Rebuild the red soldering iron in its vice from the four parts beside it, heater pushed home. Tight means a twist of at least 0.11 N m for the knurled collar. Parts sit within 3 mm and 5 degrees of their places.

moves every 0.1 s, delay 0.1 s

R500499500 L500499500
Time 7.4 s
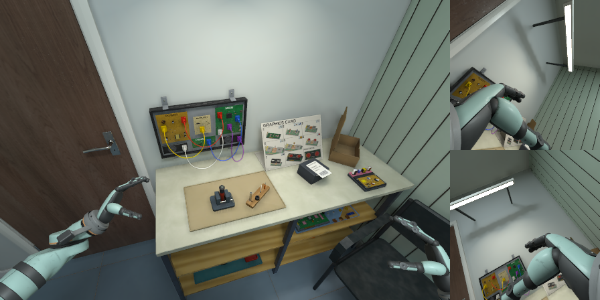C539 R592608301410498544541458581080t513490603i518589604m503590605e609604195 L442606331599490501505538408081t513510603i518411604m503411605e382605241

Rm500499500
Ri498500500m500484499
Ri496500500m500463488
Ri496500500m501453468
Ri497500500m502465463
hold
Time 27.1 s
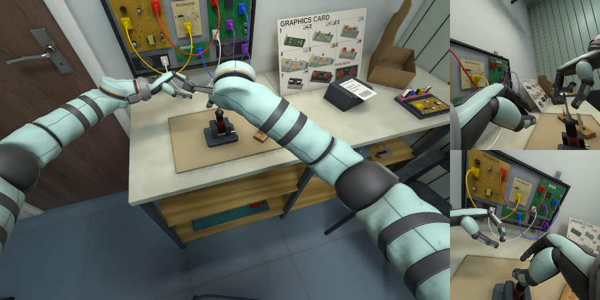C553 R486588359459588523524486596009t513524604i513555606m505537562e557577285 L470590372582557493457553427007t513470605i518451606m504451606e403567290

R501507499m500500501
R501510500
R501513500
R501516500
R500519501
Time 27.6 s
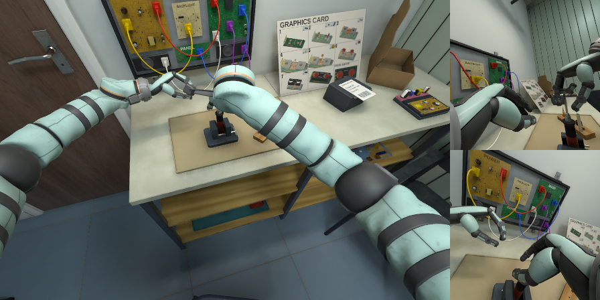C553 R486589360459588524524485596009t513524604i513555606m505537560e557578286 L470590373582557493457553427007t513470605i518451606m504451606e404568291

R500519501m500499503
hold
hold
Rm500498504
R500517501t500499500i500499499m500498505
R499508501t500500501i500499500m501499503
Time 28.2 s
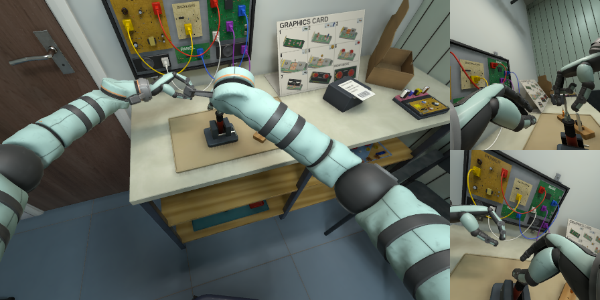C552 R486589361461589525523483596010t513524604i513555606m505538559e557578287 L470590373582557493457553427007t513470605i518451606m504451606e404568292

R500497501m501499504
R502483501t500501500m501499504
R507471501500501502500m500499504
R522481502499504502500m500500501e513492502
R537500504498506502500m500500499
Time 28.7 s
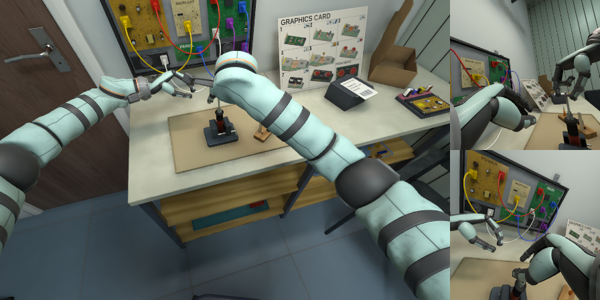C553 R487583359460589523524486596008t513525605i513554606m506536564e557575286 L470590372582557493457552426007t513470605i518451606m504451606e403567289

R544512508498507502500
R544517511498507502500
R543517511497508502500
R543516509497508501500
R543516508498507501500
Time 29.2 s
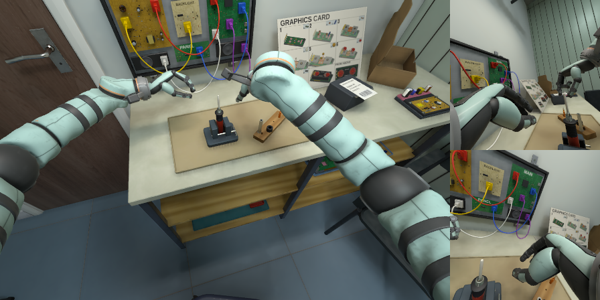C553 R507587364459588524536491593008t513525604i513554606m506536563e569579283 L470589372582557493457553427007t513470605i518451606m504451606e403567290

R543516509498507501500e520503493
R543516509498508501500e518501494
R543516509498508501500e515501494
R543516509498508502500e513501494
R541515509498507502500e511500496
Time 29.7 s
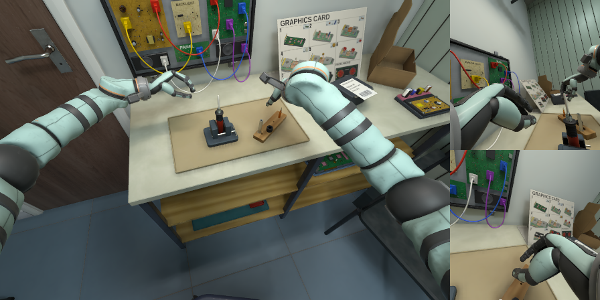C553 R531597370461588526549496587008t513525604i513554606m506536563e580581279 L470590372582557493457553427007t513470605i518451606m504451606e403567290

R534513507498506501500
R526509505499505500500
R514504502
hold
hold
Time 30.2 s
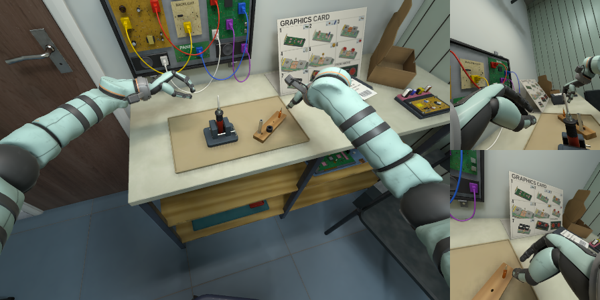C553 R549605375462588528558500581008t513525604i513554606m506536563e585582277 L470590372582557493457553427007t513470605i518451606m504451606e403567290

hold
hold
R500499499
R498503500
R494511502
R491518504
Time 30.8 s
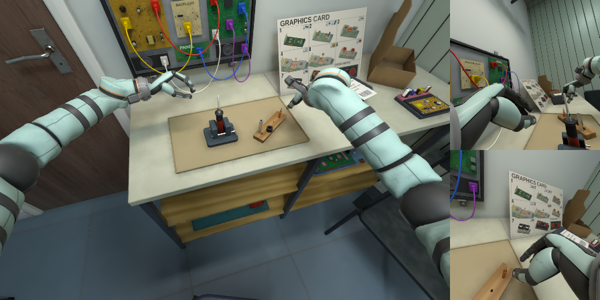C553 R549605375462588528558499581008t513525604i513554606m506536563e584582277 L470590372582557493457553427007t513470605i518451606m504451606e403567290

R490521505
R491518504
R494514502
R497508500
R500502499
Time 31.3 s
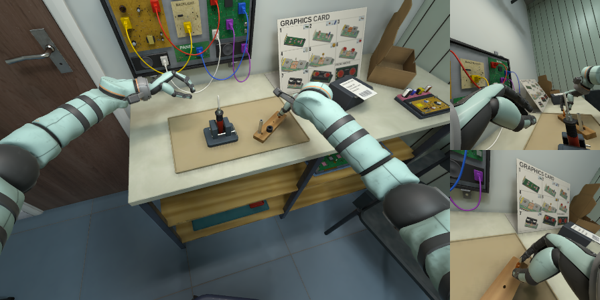C553 R544616378462588528558500581008t513525604i513554606m506536563e579584278 L470590372582557493457553427007t513470605i518451606m504451606e403567290

R500499499
hold
hold
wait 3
R500497499
hold
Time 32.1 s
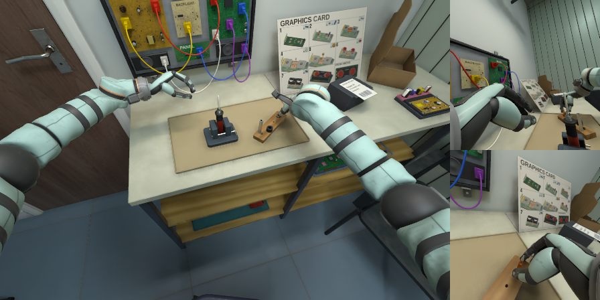C553 R544617378462588528558499581008t513525604i513554606m506536563e578584278 L470590372582557493457553427007t513470605i518451606m504451606e403567290

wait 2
Rt499504500i500494500
hold
Rt500504500i501494500
Rt500504500i501494500
Rt500504500i501494499
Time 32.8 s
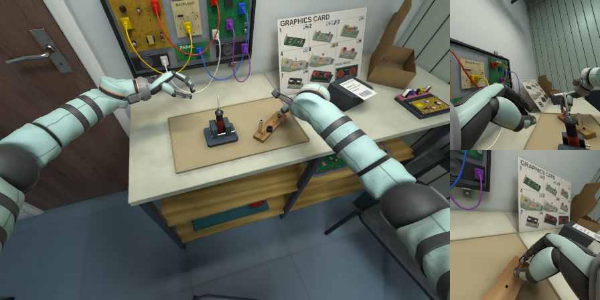C553 R544617378462588528558499581002t512528604i513549606m506536563e578584278 L470590372582557493457553427007t513470605i518451606m504451606e403567290

Rt500501500i500495499
Rt501504499i501494498m500500498
Rt501506498i501494498m500500497
R501494498t501508498i501493498
R501486498m500500497
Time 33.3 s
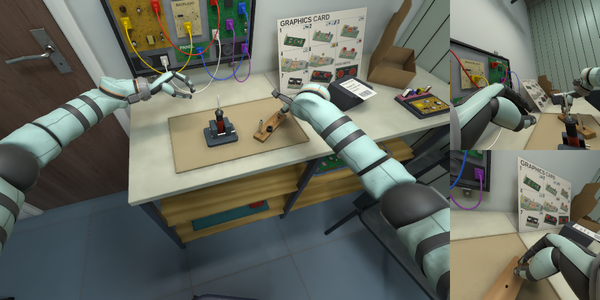C553 R544617378462588528558499581000t513529605i514545606m506536561e578584278 L470590372582557493457553427007t513470605i518451606m504451606e403567290

R495478497500498500500t501507498m500500497
R486471494500495500500
R476467490500494500500e497489507
R468467488499493500500m500501498
R464468487499492500500
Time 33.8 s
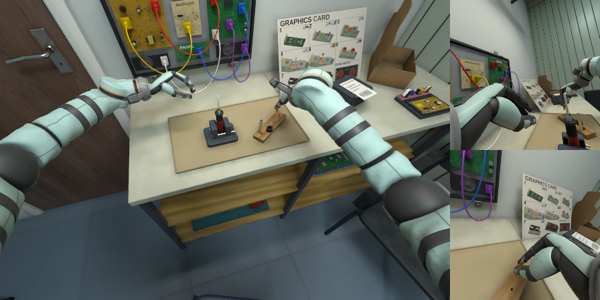C553 R538605376461588526554499584000t513530604i514546606m506536558e578581280 L470590372582557493457553427007t513470605i518451606m504451606e403567290

R462468486500491501500t500505499i501494498
R462468486500491501500t500504499
R463468486500492500500i501495498m500500501
R463469486500492500500t501505498
R463469487500492500500t501506498
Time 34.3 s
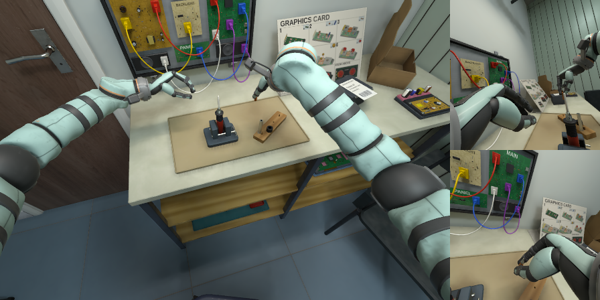C553 R517588369457588519540500592000t512529605i514545606m506537556e571576284 L470590372582557493457553427007t513470605i518451606m504451606e403567290

R463474487500492501500
R463481486500493501500
R467489487500494500500e483491505
R473497489500495500500
R482500493500497501500
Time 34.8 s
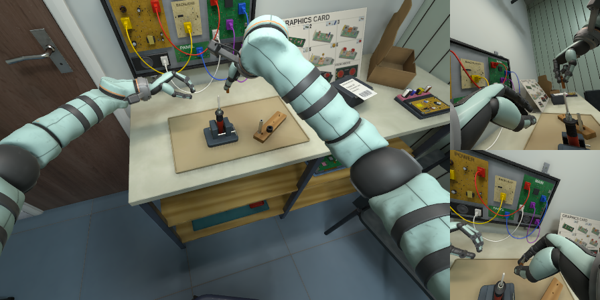C553 R496577362455588513527500596000t512530604i514545606m506537557e561570288 L470590372582557493457553427007t513470605i518451606m504451606e403567290

R494499496
R500498498500499500500
hold
hold
R500499500500500499500
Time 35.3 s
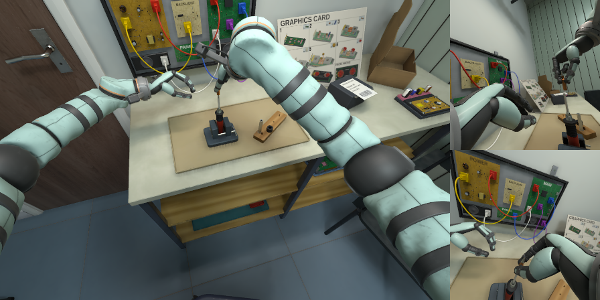C553 R491577360454588511524500597000t512530604i514545606m506537557e558569288 L470590372582557493457553427007t513470605i518451606m504451606e403567290

R500500502
R500500502501500499500
R501501500
R501501498
R501501498
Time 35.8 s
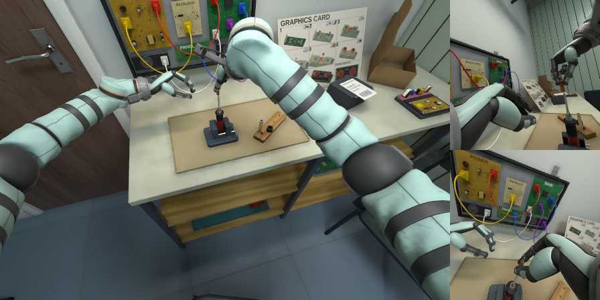C553 R491578362456589511523499597000t512530604i514545606m506537557e557569288 L470590372582557493457553427007t513470605i518451606m504451606e403567290

R501502499
R501503499
R501504498
R501505498
R501505499
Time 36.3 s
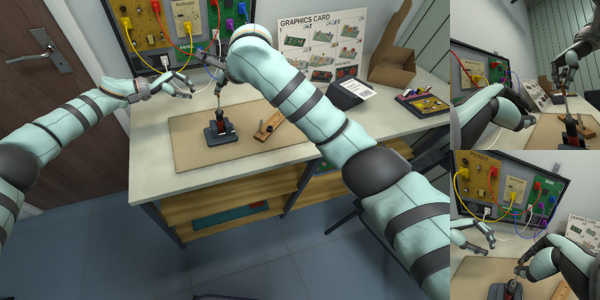C553 R491580361456589511523499597000t512530604i514545606m506537557e558571288 L470590372582557493457553427007t513470605i518451606m504451606e403567290

R501505499
R501504498
R501504498
R501504499
R501502499
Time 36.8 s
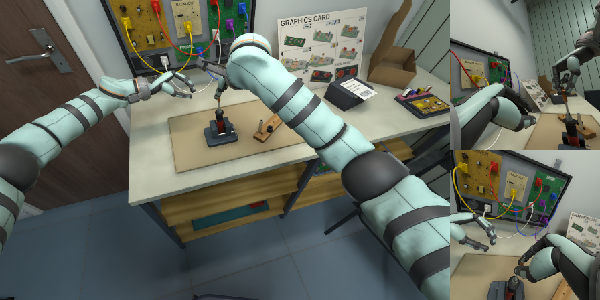C553 R491584361456589511524499597000t512530604i514545606m506537557e558573287 L470590372582557493457553427007t513470605i518451606m504451606e403567290

hold
R502499498t501503499
Ri500499500
Rt500501500i500498500
hold
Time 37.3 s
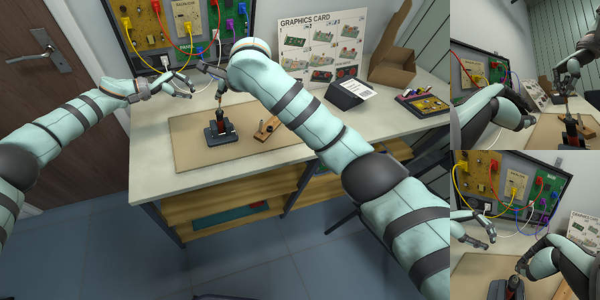C553 R491585361456589511523499597000t513533603i514542604m506537557e558573287 L470590372582557493457553427007t513470605i518451606m504451606e403567290

hold
Rt500502500i501497499
hold
hold
R502498499i500499500
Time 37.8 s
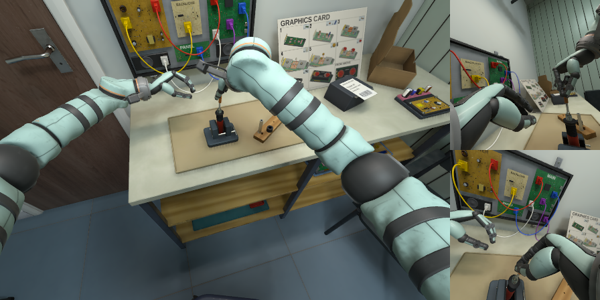C553 R491585361456589511524499597000t514533604i515540605m506537557e558573287 L470590372582557493457553427007t513470605i518451606m504451606e403567290

R502497499t499497500i499506501m500499503
Rt499492500i498512501m500500504
Rt499491500i498514500m500500505
Rt499492500
Rt500496500
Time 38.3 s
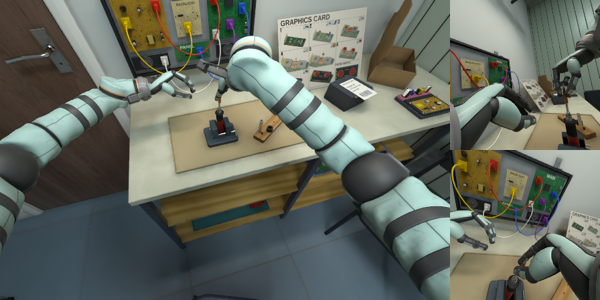C553 R492585361456589511524499597003t513527604i513549606m506537561e558573287 L470590372582557493457553427007t513470605i518451606m504451606e403567290

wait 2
R501498498
hold
R503498498
R511498496500501500500
R522500495500502500500
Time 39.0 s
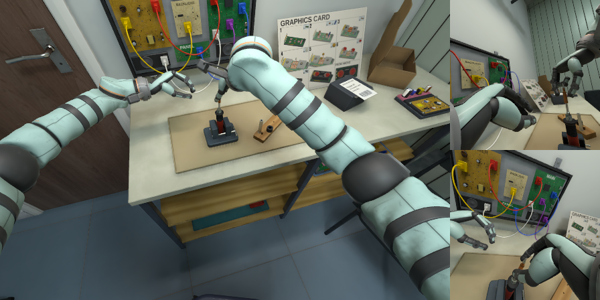C553 R492584361456589511524499597010t513523604i513555605m506537563e559573287 L470590372582557493457553427007t513470605i518451606m504451606e403567290

R532508495500504500500
R540518495499507500500
R542523495499508501500
R542524495500508501500e528516485
R542524495500508500500
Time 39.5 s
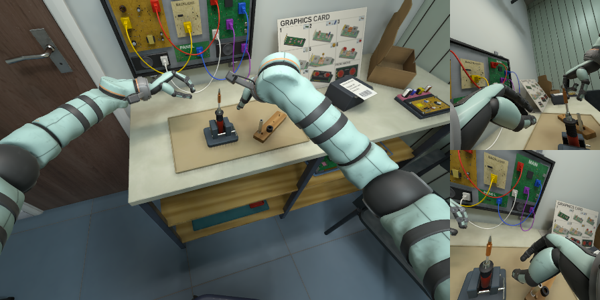C553 R510592359457589515533500594010t513523604i513555605m506537563e571581282 L470590372582557493457553427007t513470605i518451606m504451606e403567290

R540523495500508500500
R533519496500507500500
R526514497500506499500
R514507498
R504501499
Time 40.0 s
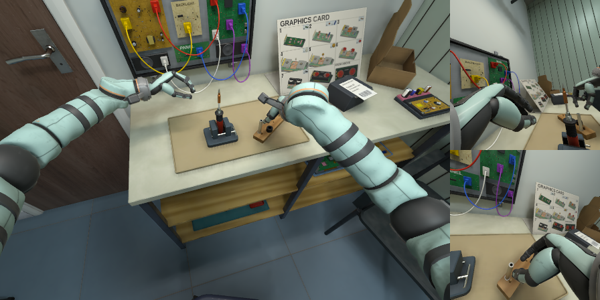C553 R528603358459589521545500589010t513523604i513555605m506537563e583589273 L470590372582557493457553427007t513470605i518451606m504451606e403567290

hold
hold
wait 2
R499498499
hold
hold
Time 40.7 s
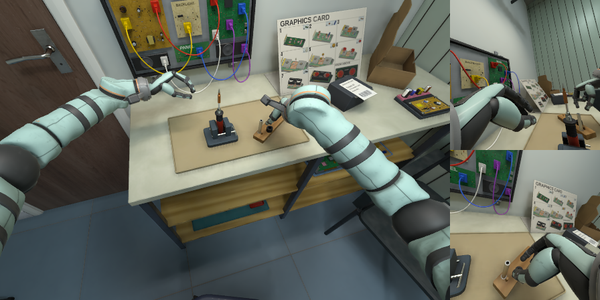C553 R530605358460589521546500589010t513523604i513555605m506537563e584589273 L470590372582557493457553427007t513470605i518451606m504451606e403567290

hold
R493505502
R486512506
R487514505
R492512503
R497506501
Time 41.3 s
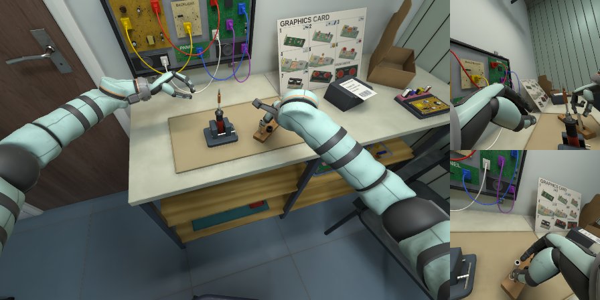C553 R525609360460589521546500589010t513523604i513555605m506537563e579590274 L470590372582557493457553427007t513470605i518451606m504451606e403567290

R500500499
hold
hold
Rt500502500i500499500
Rt500504500i500496500
hold
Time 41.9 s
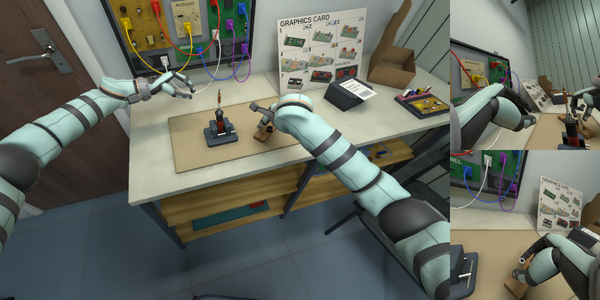C553 R524611361460589521546500589009t513524604i513554605m506537563e578590274 L470590372582557493457553427007t513470605i518451606m504451606e403567290

Rt500504500i500496500
Rt500503500i501496500
Rt500503500i501496500
Rt500503500i501496500
Rt500502499i500498499
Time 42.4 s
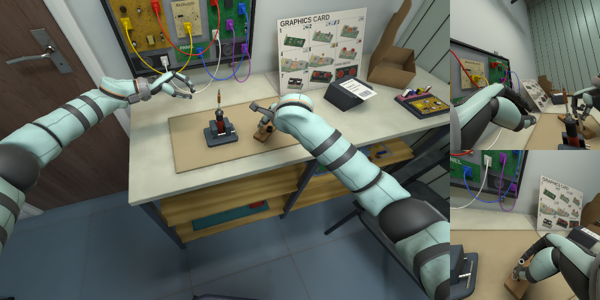C553 R524611361460589521546500589002t513528604i514549605m506537563e578590274 L470590372582557493457553427007t513470605i518451606m504451606e403567290

Rt500506498i500495498m500500497
hold
R500497499i501494498
R500490499m500500497
R500482499
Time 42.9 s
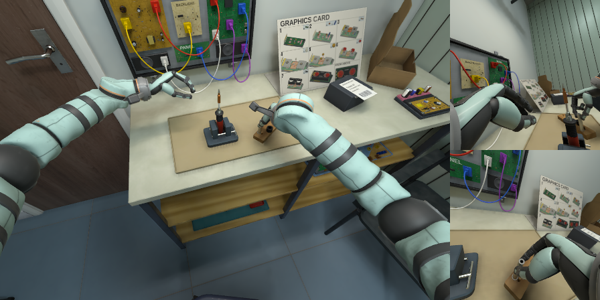C553 R524611361460589521546500589001t513529604i513548605m506537560e578590274 L470590372582557493457553427007t513470605i518451606m504451606e403567290

R495473498500498501500m500500497e500488509
R489465498500496501500
R484459499500494501500t501506498m500500497
R479455499500494501500
R477455499500494502500
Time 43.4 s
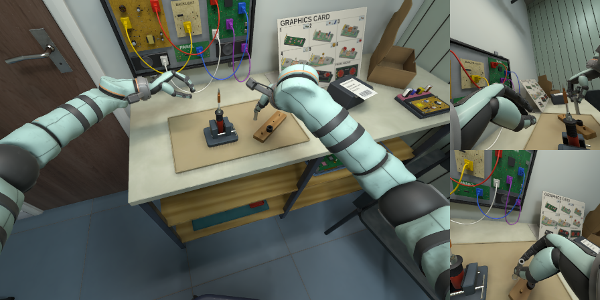C553 R520596360457588519541500591001t513529604i513548605m506537556e577583279 L470590372582557493457553427007t513470605i518451606m504451606e403567290

R477456499500494502500
R477456499501494501500
R477458499501494501500
R473465499500494501500
R470473499500495501500
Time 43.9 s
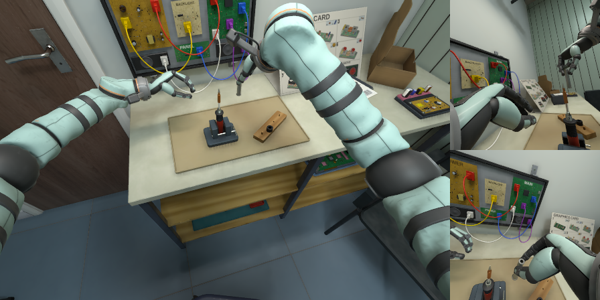C553 R505570360453587514529501596001t513530604i513548605m506537555e568571287 L470590372582557493457553427007t513470605i518451606m504451606e403567290

R472485498501496501500
R478496498501497501500
R489499499
R498499499
R501498498
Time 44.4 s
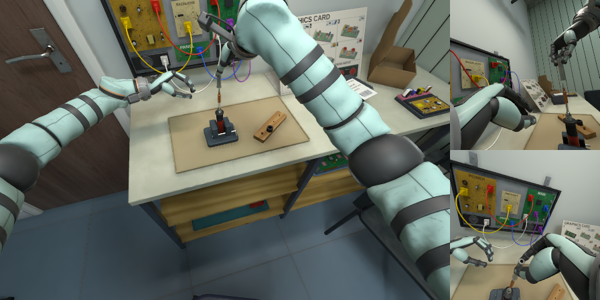C553 R493566360452587511524501597001t513530604i513548605m506537555e559565290 L470590372582557493457553427007t513470605i518451606m504451606e403567290

hold
hold
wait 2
R502499499
hold
hold
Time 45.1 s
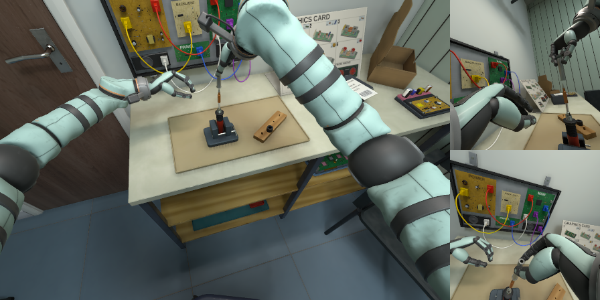C553 R493566360452587511524501597001t513530604i513548605m506537555e558565290 L470590372582557493457553427007t513470605i518451606m504451606e403567290

R501498498
hold
R501499499
R500501499501500499500
R500503499502500499500
R500505499
R501507499
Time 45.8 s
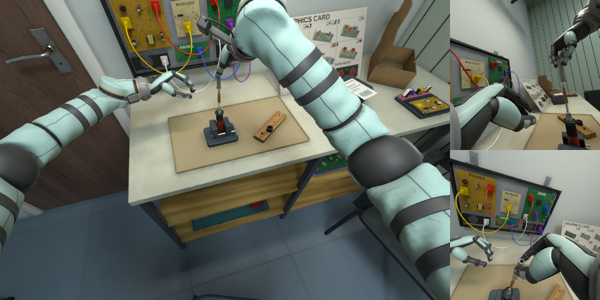C553 R493567361452587513524499597001t513530604i513548605m506537555e559565289 L470590372582557493457553427007t513470605i518451606m504451606e403567290

R501507498
R501506498
R501507499
R500508499
R500509498500500499500
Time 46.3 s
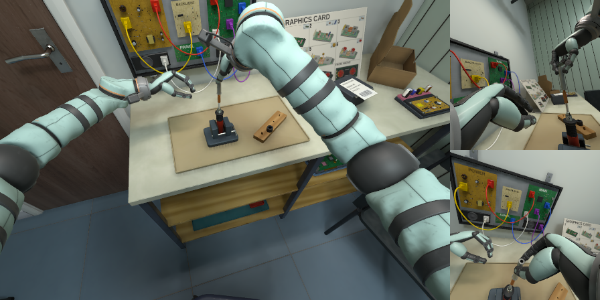C553 R493572361452587513524499597001t513530604i513548605m506537555e559568289 L470590372582557493457553427007t513470605i518451606m504451606e403567290

R500510498
R499513499500500499500
R499515499499500498500e500503499
R499514499t502506499
R500512499500500499500
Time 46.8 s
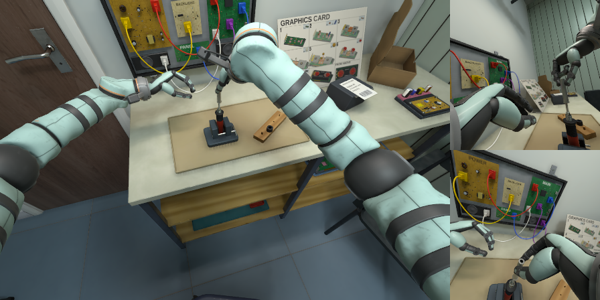C553 R492579361455588512524499597001t513530604i513548605m506537555e559571288 L470590372582557493457553427007t513470605i518451606m504451606e403567290

R500509499500500499500
R500507498
R501506498
R501503499
hold
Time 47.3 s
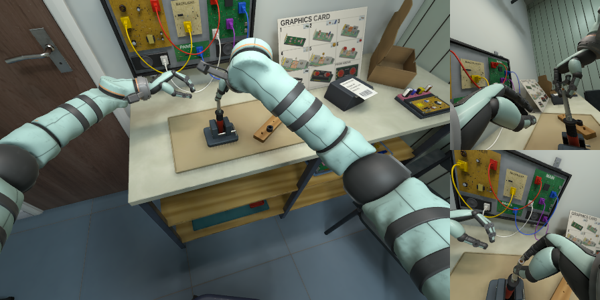C553 R492585361456589512524499597001t514530604i513548605m506537555e559574287 L470589372582557493457553427007t513470605i518451606m503451606e403567290

hold
Rt500504499i501496499
R501498499t500501500i500499500
R501497498t500499500i500501500
R502497498t500499500i500501500
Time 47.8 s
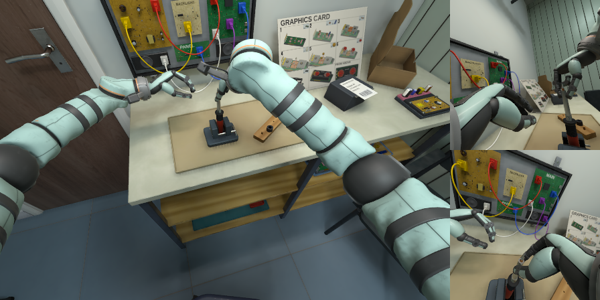C553 R492585361456589512524499597002t514529605i514549605m506537555e559574287 L470590372582557493457553427007t513470605i518451606m504451606e403567290

R512498496t500498500i500502500
R523500494501501501500t500498500i499502500
R534510495501504503500t500494500i499506500m500500501
R540520497502507505500t499491500i499509500m500501503
R542526497502508506500i500508500m500500504
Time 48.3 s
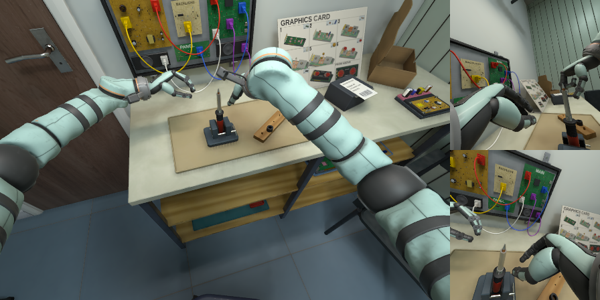C553 R501587359454588514527498596006t514526605i513552605m506537555e567578284 L470590372582557493457553427007t513470605i518451606m504451606e403567290

R542527497502508506500
R543527497502508505500e529518478
R543527497502508505500m499499504
R542527497502508506500
R540526497502508506500
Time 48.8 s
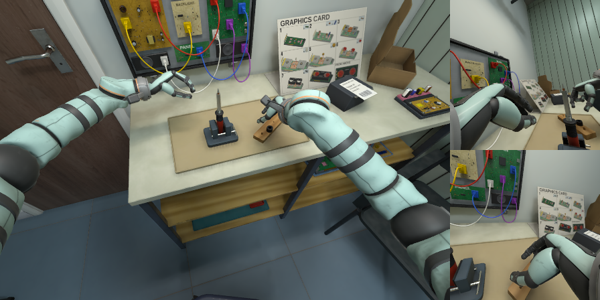C553 R524603359448582525541498591017t513518605i513560605m506537559e583591272 L470590372582557493457553427007t513470605i518451606m504451606e403567290

R534521497501507505500
R526516498501505503500
R514508498501503501500
hold
hold
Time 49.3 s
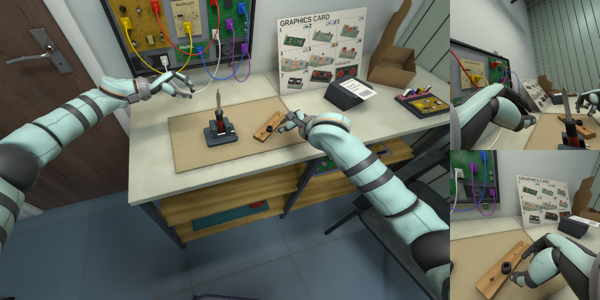C553 R540613358445577533551500586017t513518605i513560605m505536562e591597262 L469590372582557493457553427007t513470605i518451606m504451606e403567290

hold
hold
hold
R499498500
hold
hold
